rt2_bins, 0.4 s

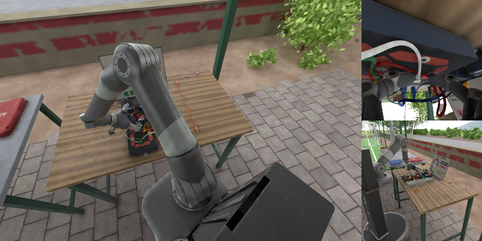R 581 -28 850, 10 -66 -74, 99 3 11, 24, tips 0 -25 158, 30 124 157, 0 23 160, -30 125 157. Base. Head -41 53. Camera -3 108 1560, 46 -39 -80, -65 -76 0

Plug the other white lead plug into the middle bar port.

0 127 128 127 128 128 128 226 128 131 128 128 128 128 128 124 129 128 128 128 128 128 128 128 128
